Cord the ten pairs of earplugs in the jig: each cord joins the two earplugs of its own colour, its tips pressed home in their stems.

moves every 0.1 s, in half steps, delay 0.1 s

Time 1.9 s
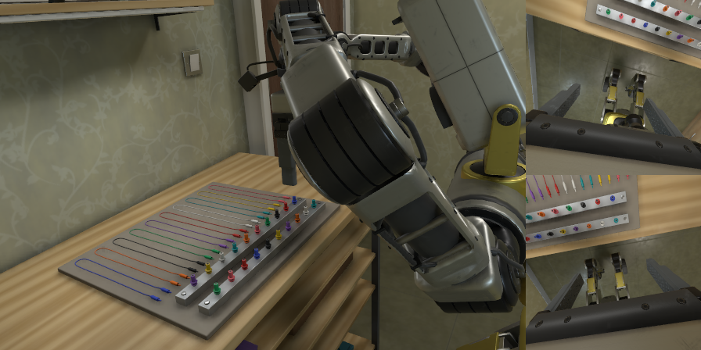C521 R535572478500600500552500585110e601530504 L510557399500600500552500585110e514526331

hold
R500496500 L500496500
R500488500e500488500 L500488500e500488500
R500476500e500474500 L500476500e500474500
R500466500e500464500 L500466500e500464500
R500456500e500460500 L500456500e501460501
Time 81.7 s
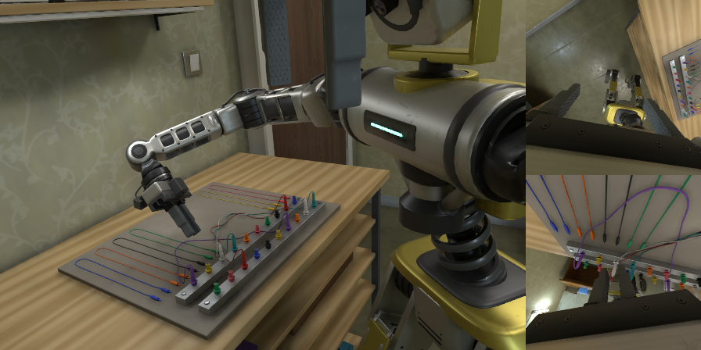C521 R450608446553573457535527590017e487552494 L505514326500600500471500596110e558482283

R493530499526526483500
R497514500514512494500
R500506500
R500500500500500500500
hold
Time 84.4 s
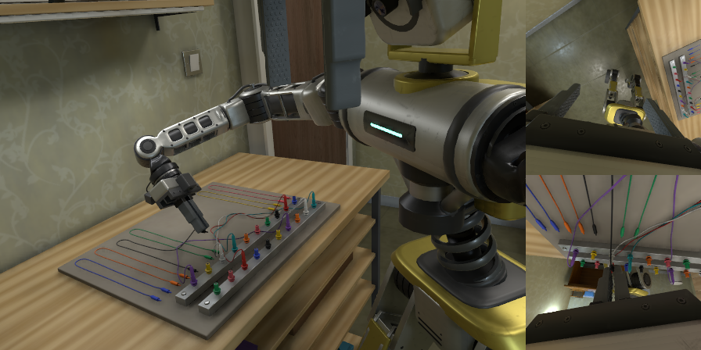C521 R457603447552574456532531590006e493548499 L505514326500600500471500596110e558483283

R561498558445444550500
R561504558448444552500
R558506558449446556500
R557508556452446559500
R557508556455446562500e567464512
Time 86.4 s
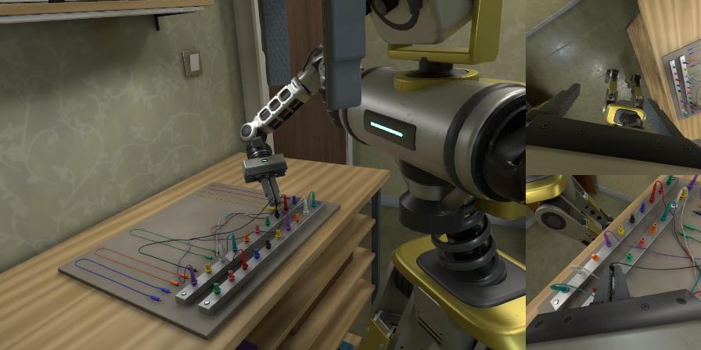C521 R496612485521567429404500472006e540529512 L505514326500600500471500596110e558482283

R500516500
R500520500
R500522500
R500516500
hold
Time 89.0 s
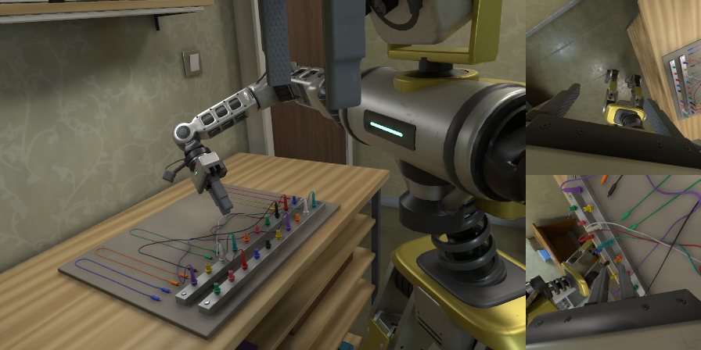C521 R466603462545571445471569566017e510538509 L505514326500600500471500596110e558482283

R428512430557558446500e409542448
R430528431558560447500
R436544437558558453500
R448558448555552460500
R464550465541540472500
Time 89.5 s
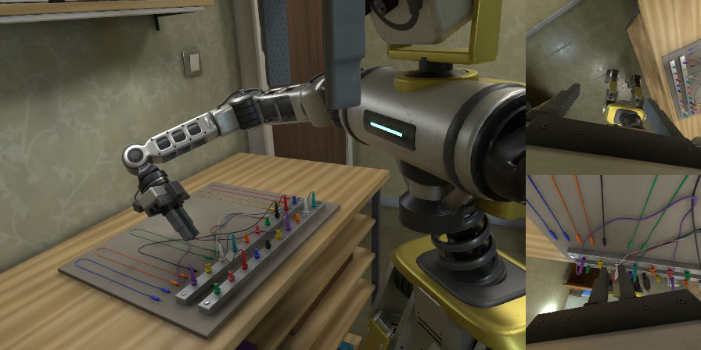C521 R448610443554573458540521589017e486550493 L505514326500600500471500596110e558482283

R482532481528526484500
R494516495515514492500
hold
hold
hold
hold
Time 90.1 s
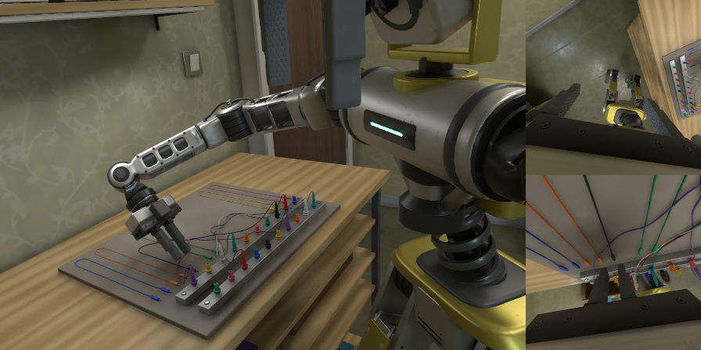C521 R444616439556574463556500583017e478554484 L505514326500600500471500596110e558482283

hold
R501502501
hold
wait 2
R512510492
R523520486
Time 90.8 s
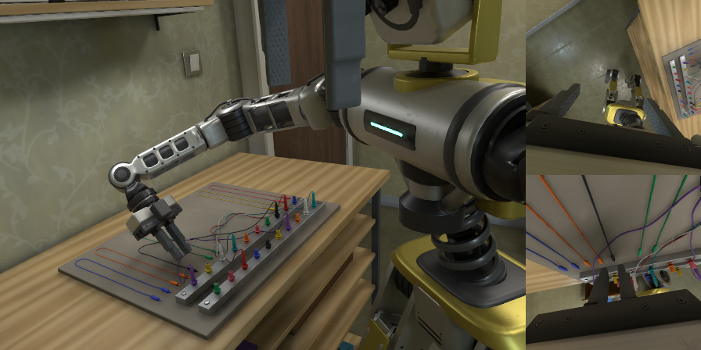C521 R444616439556574462556500583017e479554484 L505514326500600500471500596110e558482283

R523524489
R517524493
R510524495
R503518497
R500510500
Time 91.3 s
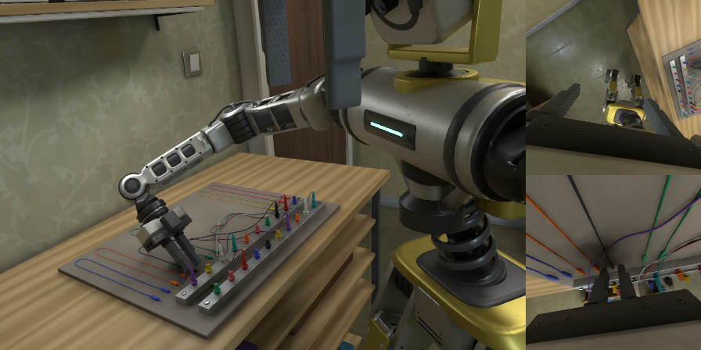C521 R449622437556574463556500583017e480556486 L505514326500600500471500596110e558482283

R500504500
hold
hold
R500500500500500500483
hold
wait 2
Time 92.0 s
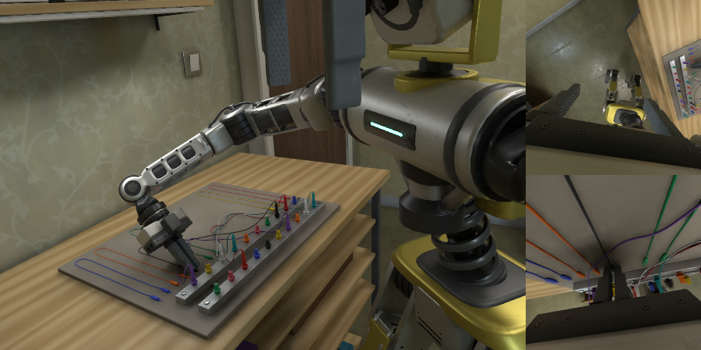C521 R449623437556574463556500583006e480557485 L505514326500600500471500596110e558482283

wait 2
R500484500
R500464500499498501500
R501438501492492506500e507468519
R506420503481482512500
R517418508464468522500
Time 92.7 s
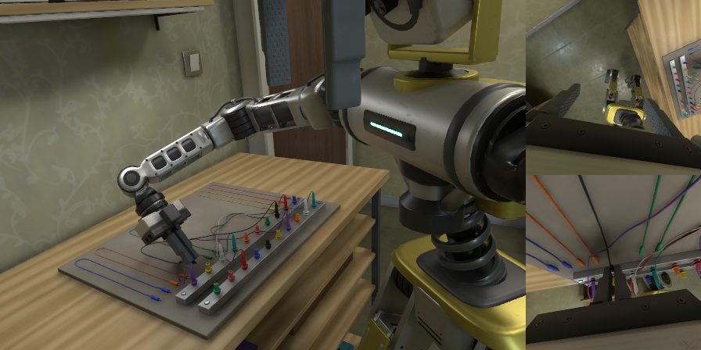C521 R449616437555574462553504584006e481553488 L505514326500600500471500596110e558482283

R532428512451454534500
R546456515444448541500
R555484517443446545500
R558498517445444550500
R558504517446444554500
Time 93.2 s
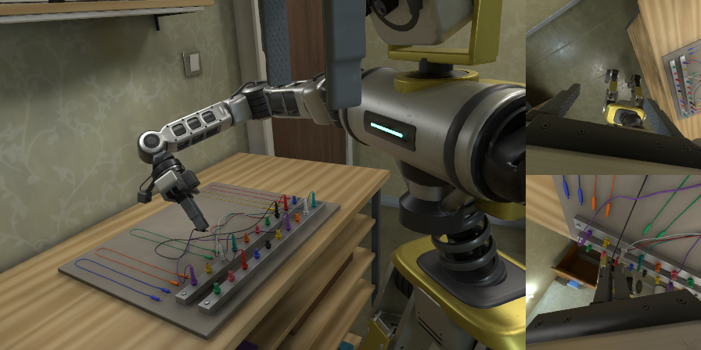C521 R459601440548572451506553585006e495546501 L505514326500600500471500596110e558483283

R555506517449446556500
R553506516452446559500
R552506514455446562500
R552506514457446566500
R552506514460448569500
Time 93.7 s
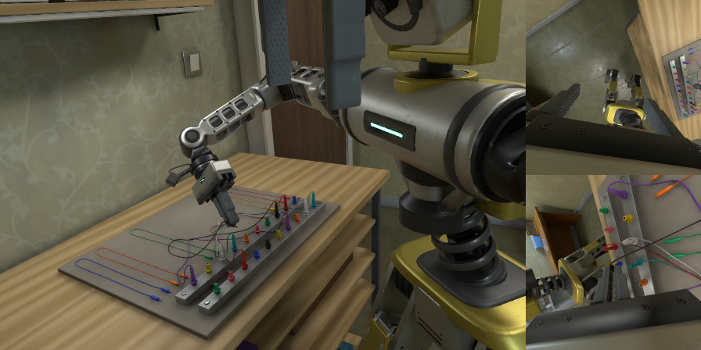C521 R474602445538570439437567538006e513537509 L505514326500600500471500596110e558483283

R552506511463448569500e566470511
R546506509465450568500
R539508508471454565500
R530522506481466551500
R519534503489478533500
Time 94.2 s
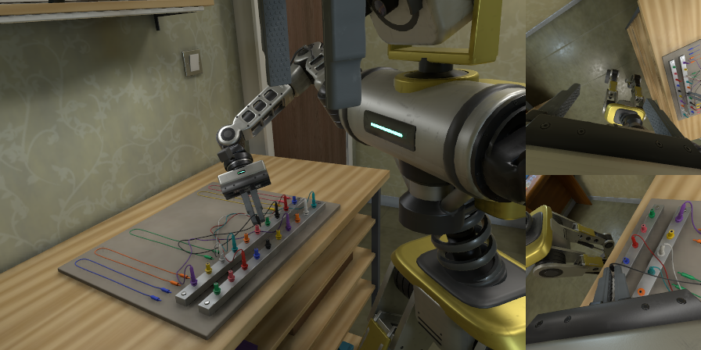C521 R487604448524567430403516483006e530529512 L505514326500600500471500596110e558482283

R509532502494488516500
R501524501
R499514501
hold
hold
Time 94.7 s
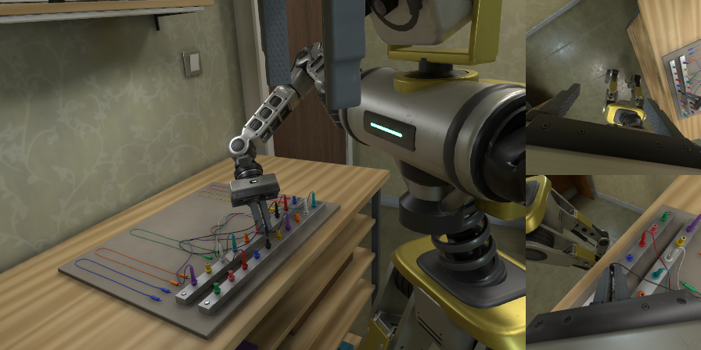C521 R490611448521567429404500472006e530530512 L505514326500600500471500596110e558482283

hold
R501504499
R501510499
R500514500
R499516501
R500520500
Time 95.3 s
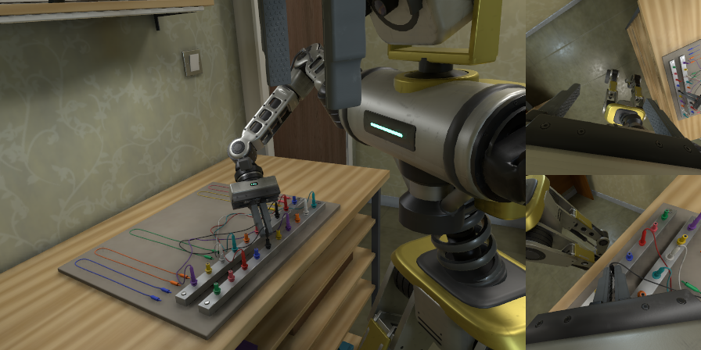C521 R490613448521567428404500472006e529530512 L505514326500600500471500596110e558482283

R500522500
R500518500
hold
hold
hold
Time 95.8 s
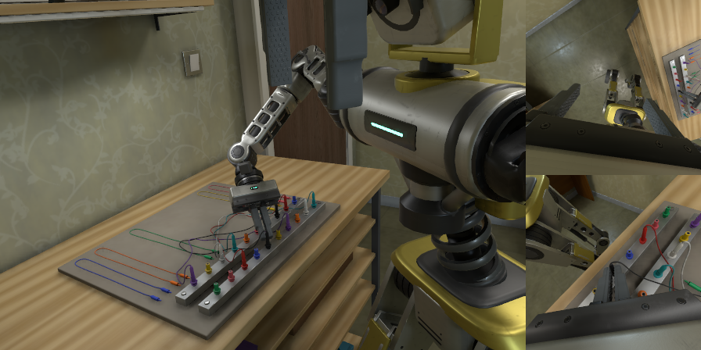C521 R490615448521566428404500472006e527531512 L505514326500600500471500596110e558482283

R501506501
R501502501504500501511
hold
R500500500
hold
R499498501
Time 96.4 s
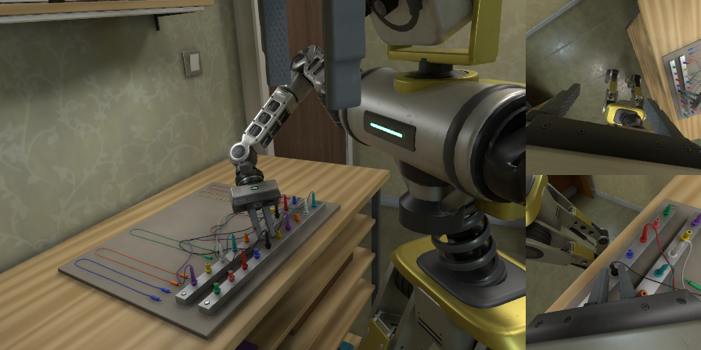C521 R490615448521567429404500472017e527531512 L505514326500600500471500596110e558483283

R496488510
R494474519
R491460525501504493500
R487454523506510484500
R481468518514524464500
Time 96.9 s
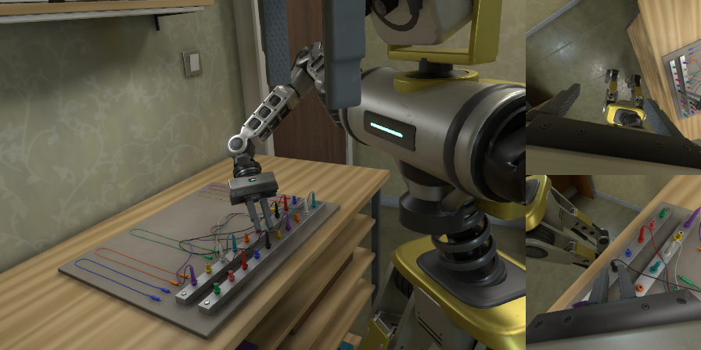C521 R489609452521567429404502473017e530529512 L505514326500600500471500596110e558482283

R475484513521538446500
R468494506529546435500
R462496506535550429500
R459496506539554427500
R459494506542556430500
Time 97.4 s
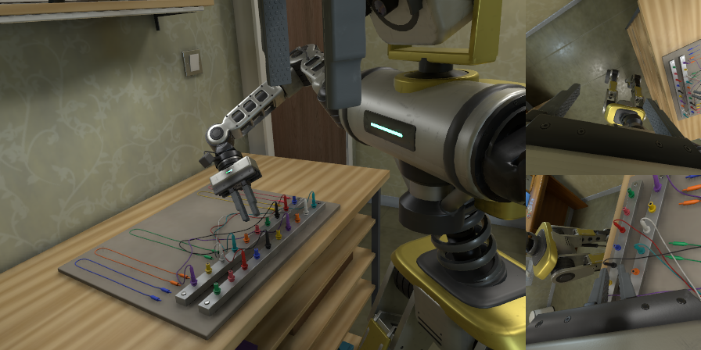C521 R481604455532569435415551513017e523530511 L505514326500600500471500596110e558482283

R458494505546556434500
R458494505549556437500
R456494504551556438500
R455498502552556442500
R453512501557558446500
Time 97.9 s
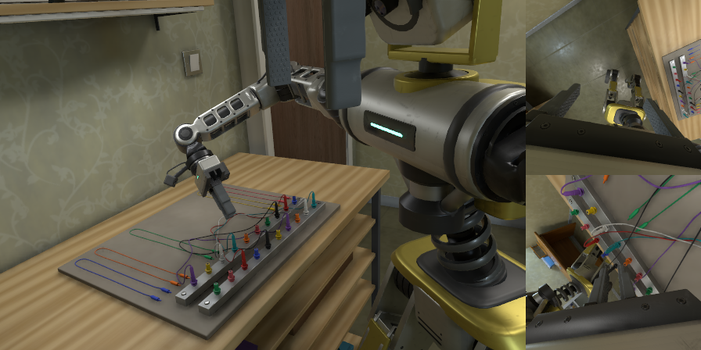C521 R469602457545571446479567571017e509539508 L505514326500600500471500596110e558482283

R453528501558558447500
R457548499557558452500e443536465
R464558498555554460500e444528463
R477548498542540471500
R487530499529524483500
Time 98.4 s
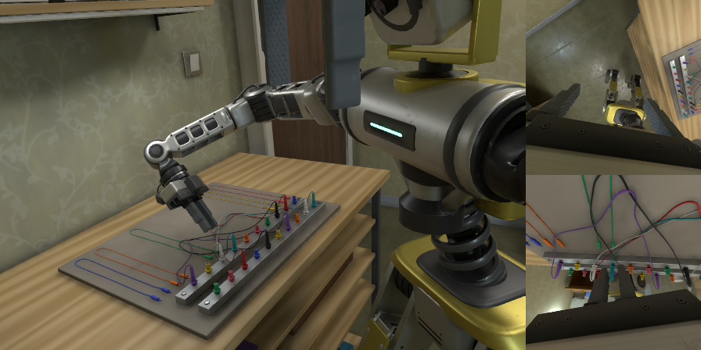C521 R457612457554573459546516587017e494549499 L505514326500600500471500596110e558482283

R494516500514512494500
hold
R500500500500500500500
hold
R500500500
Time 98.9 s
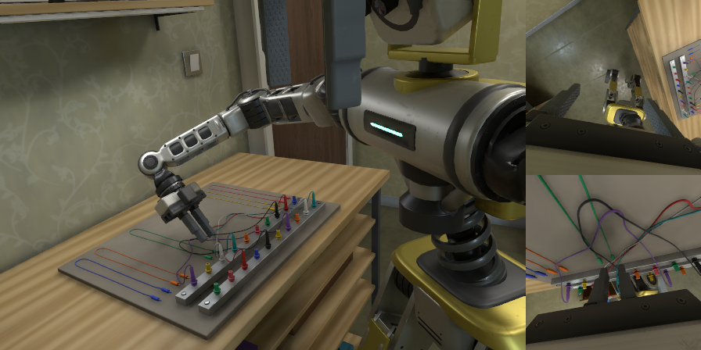C521 R456616457555574462556500583017e491551497 L505514326500600500471500596110e558482283

R503502500
R514510494
R523520486500498500500
R523524486
R517524491
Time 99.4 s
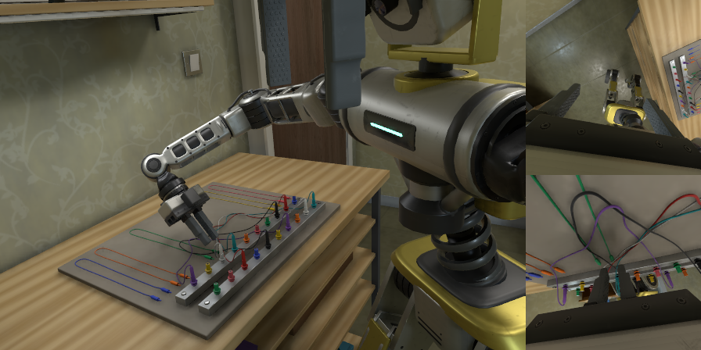C521 R458618455555574462556500583017e492552497 L505514326500600500471500596110e558482283

R508524497
R503520497
hold
hold
R500502500
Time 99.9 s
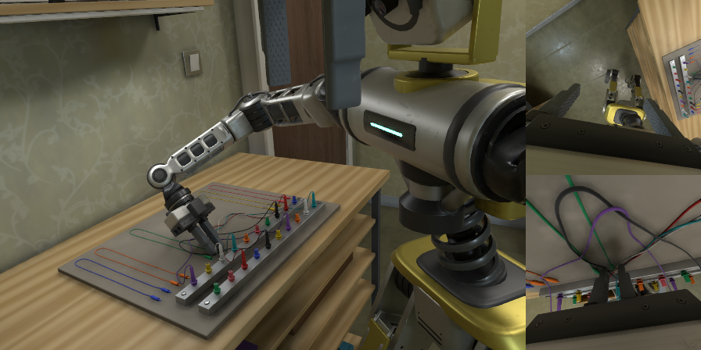C521 R461623454556574462556500583017e492553497 L505514326500600500471500596110e558482283

hold
R500502500500500500483
hold
hold
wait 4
R501486501
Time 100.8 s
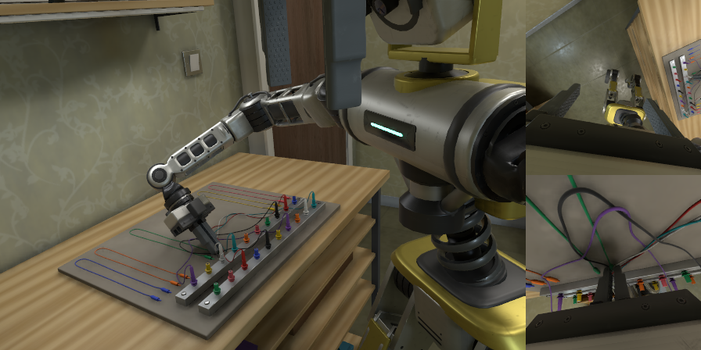C521 R460623453555574462556501583006e492553497 L505514326500600500471500596110e558482283

R501466501500498500500
R501438501492492506500
R504418504481482512500
R513416512464468522500
R525428520451454534500
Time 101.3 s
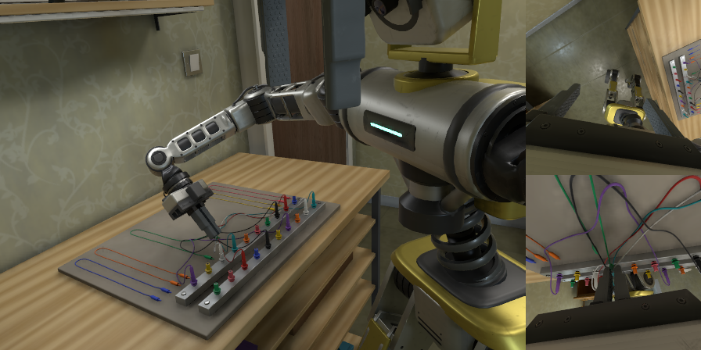C521 R461611454554574461550509586006e495548501 L505514326500600500471500596110e558482283

R534456525444448541500
R540484530443446545500
R541500532445444550500
R541504532446444554500
R541506529449446556500
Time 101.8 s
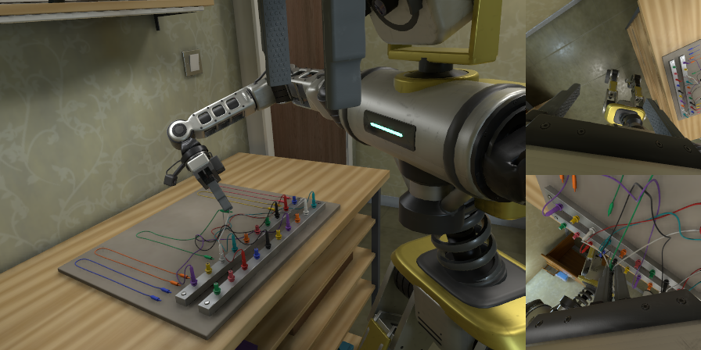C521 R470601461547572449492561579006e510538509 L505514326500600500471500596110e558482283

R540506528451446561500e556468513
R538506529454446563500e556476510
R536506529457446566500
R537506528461446567500
R537506528464448570500
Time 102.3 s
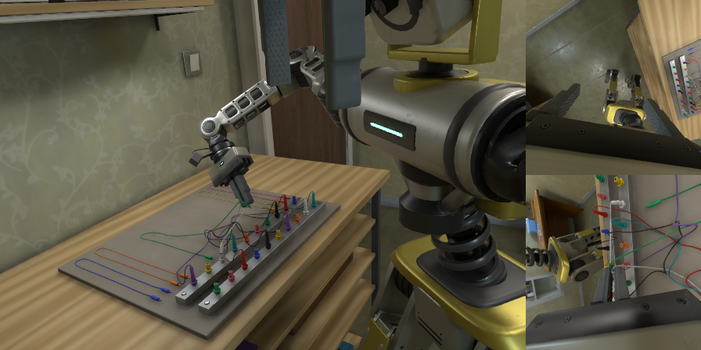C521 R481602469535569437425561526006e525530512 L505514326500600500471500596110e558482283

R534506528467450570500
R533510527472454564500
R527522521481464548500
R513532512489476533500
R504532504495488517500
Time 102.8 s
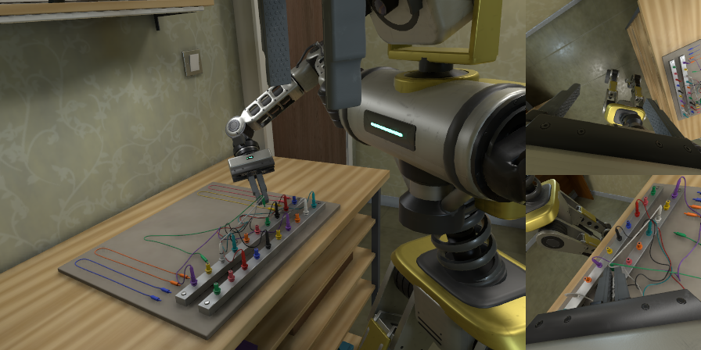C521 R489606475522567429403508477006e537528512 L505514326500600500471500596110e558482283

R500524500
R500514500
hold
hold
hold
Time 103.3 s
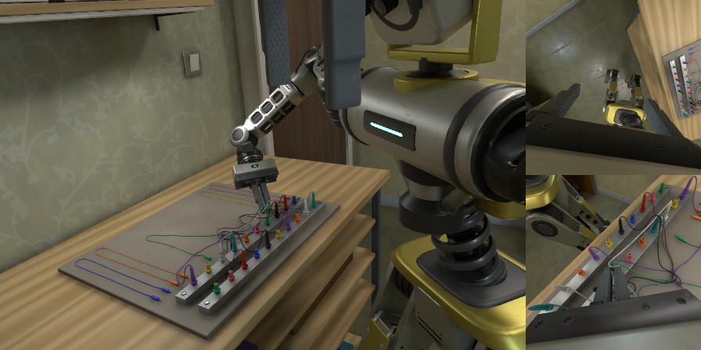C521 R490611476521567429404500472006e535529512 L505514326500600500471500596110e558482283

hold
hold
hold
hold
hold
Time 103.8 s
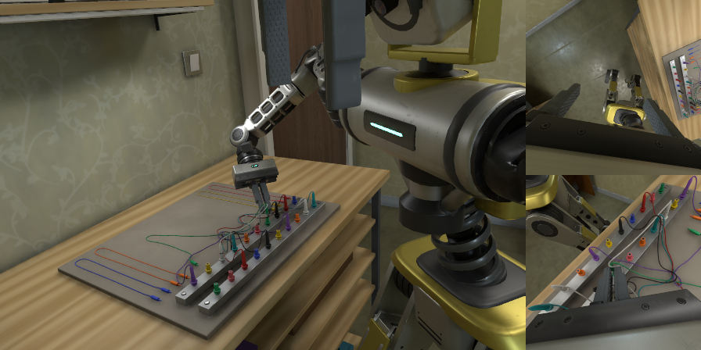C521 R490611475521567429404500472006e535529512 L505514326500600500471500596110e558482283

hold
hold
hold
hold
R499504499
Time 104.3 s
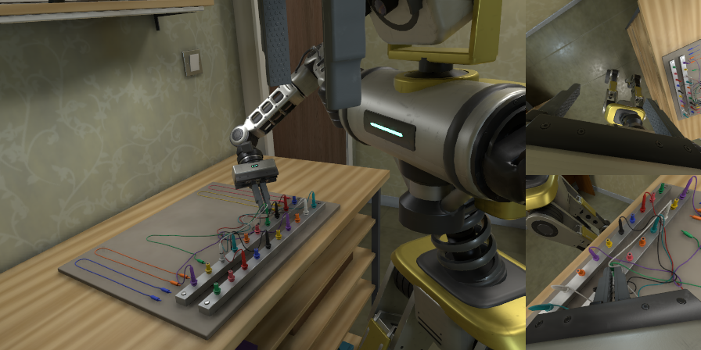C521 R490611475521567429404500472006e535529512 L505514326500600500471500596110e558482283

R499510499
R500514500
R500512500
R500508500
hold
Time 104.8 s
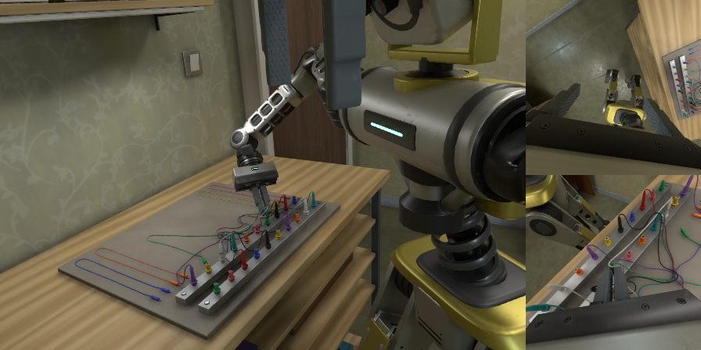C521 R490613475521567428404500472006e534530512 L505514326500600500471500596110e558482283

R500506500
hold
hold
hold
R500510500
